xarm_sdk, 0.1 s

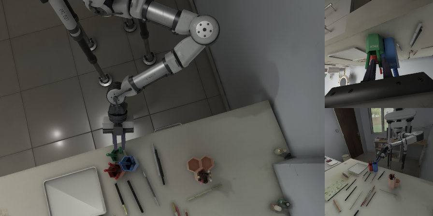R 684 -190 98, 67 -38 -63, 42 90 -10, 18. Camera 832 -70 1258, -17 8 -98, 45 89 -1
arm.set_servo_cartesian([684.0, -189.9, 98.4, -171.1, 50.2, 162.1])
arm.set_gripper_position(136)

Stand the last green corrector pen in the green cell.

arm.set_servo_cartesian([681.1, -187.9, 103.4, -171.2, 50.1, 162.0])
arm.set_gripper_position(198)
